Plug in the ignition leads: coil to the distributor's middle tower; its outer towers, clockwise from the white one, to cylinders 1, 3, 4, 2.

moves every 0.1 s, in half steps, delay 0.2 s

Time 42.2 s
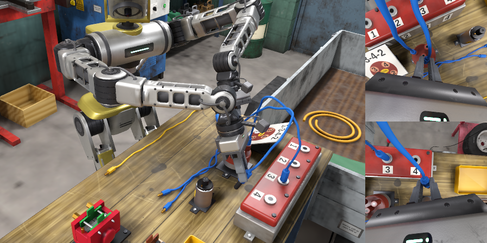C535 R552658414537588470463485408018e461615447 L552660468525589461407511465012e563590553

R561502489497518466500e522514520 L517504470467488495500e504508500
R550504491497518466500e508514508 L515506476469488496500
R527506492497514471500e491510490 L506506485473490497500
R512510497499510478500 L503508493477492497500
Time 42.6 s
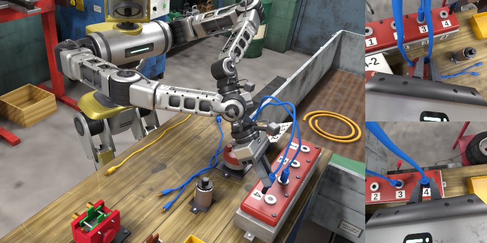C535 R567659412553576463449494414018e469619454 L555661461533576444411505455012e564592553

R502504496498506488500
L500500500496498500500
hold
hold
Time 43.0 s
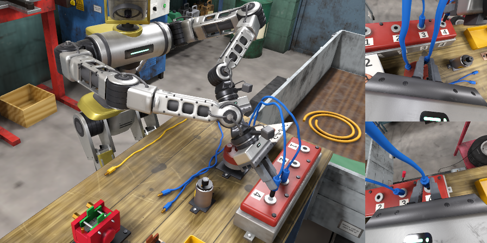C535 R570660411560568458443500418018e467620452 L556662459537568437413500450012e565596553

hold
hold
hold
R499506502 L502506501499500497500
R498512504501500498500 L503514503
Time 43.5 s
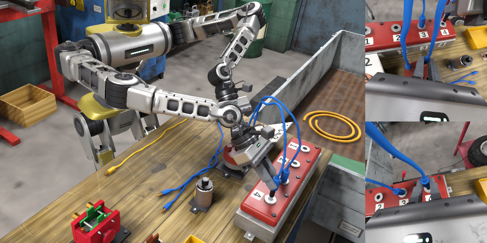C535 R569660411560568458443500418018e467620452 L556662459536568437413500450012e566596553

R499516502 L501518503501500498500
R500514500 L502514501
R500514500 L500512500
R499514502 L500514500
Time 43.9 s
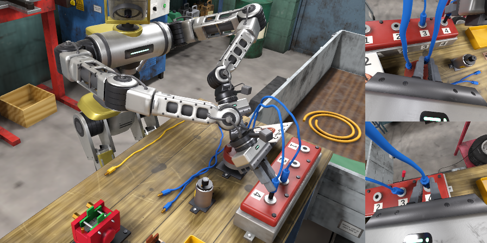C535 R569662411560568458443501418018e466621451 L556664460537568436413501450012e566597553

R499514502 L500514500
R499514502 L502514501
R499510502 L501510503
hold
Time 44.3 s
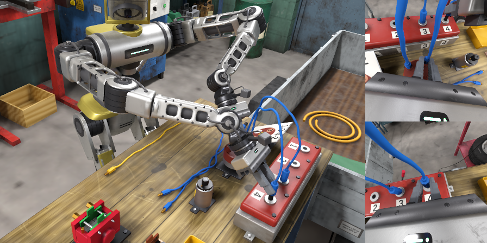C535 R569665411561568458443501418018e466623451 L556667459537567436413501450012e567599552

hold
R498516499
R497526501501500503500 L502506501
R497536501 L501514503504500502500
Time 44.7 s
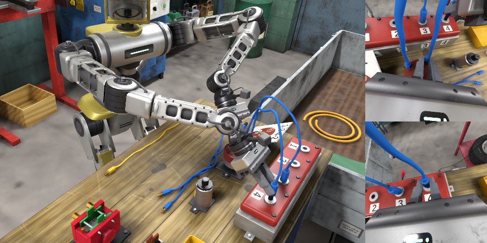C535 R569665411561567458443501418018e466623451 L556668459537567436413501450012e567600552

R497540501502500505500 L500522504506500502500
R495550502505500509500 L499532506507500503500
R495556502506502511500 L501536509509498504500
R492554503506502511500 L500546511513498505500e497506488
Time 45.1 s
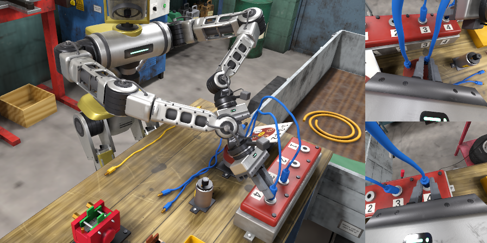C535 R569668411561567458443501418018e466625451 L556669459537567436413501450012e567600552

R491564505507502514500 L499554513515500506500
R491570505509502515500 L498560514517500507500
R490576504 L498564514
R490576504511502515500
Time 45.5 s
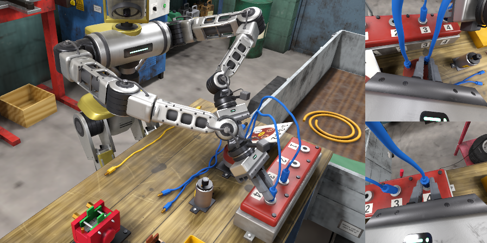C535 R569670411561567457443500418018e468626452 L556669459538567436413501450012e567600551

R491570505 L499560513
R495540502507500509500 L501534507511500505500
R497508501504500502500e488488488 L502506501504500502500
R498500499502500501500 L502498501502500501500
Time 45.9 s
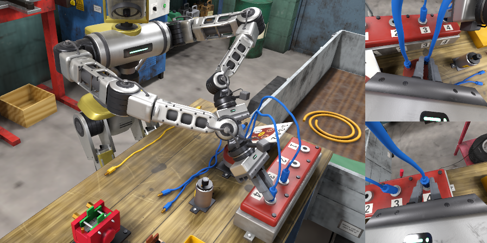C535 R569670411560567457443500418018e468627453 L556669459538567436413501450012e567601551

R498498499
R497508501 L501506503502500501500
R495516502503502503500 L500514504504498502500
R496514500 L500512504
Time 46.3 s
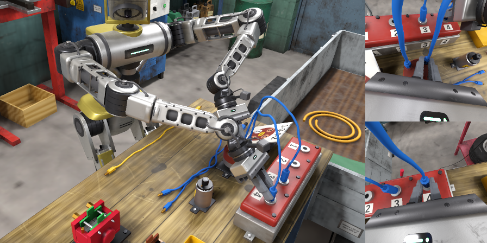C535 R569670411561568458443500418018e466625451 L556669459537567436413501450012e567600552

R497510501503500503500 L501508503
hold
L501506503502500501500
hold
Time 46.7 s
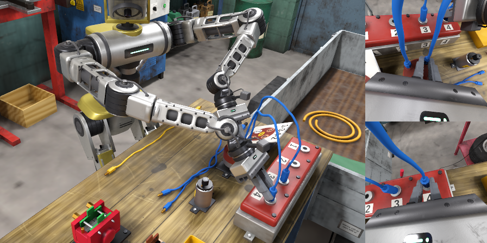C535 R569670411561567458443500418018e467625451 L556669459537567436414500450012e567600551

hold
R500500500500500500500 L500500500500500500500
hold
hold
hold
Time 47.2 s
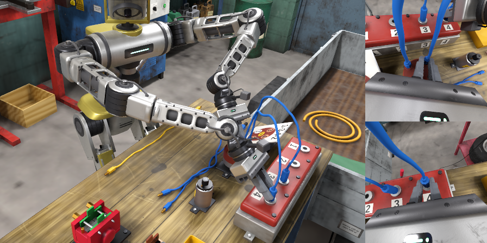C535 R569670411561567458443500418018e466625451 L556669459537567436413500450012e567600552

R500500500500500500510 L500500500500500500510
R500500500500500500508 L500500500500500500509
hold
hold
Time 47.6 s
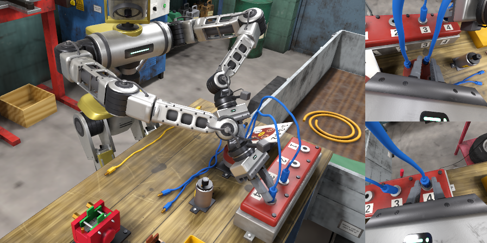C535 R569670411561568458443500418028e466625451 L556669459537567436413500450022e567600552

hold
R491498505501500503500 L497496507502500501500
R482492512 L490490518504500500500
R471478518499496506500 L483476530507504499500
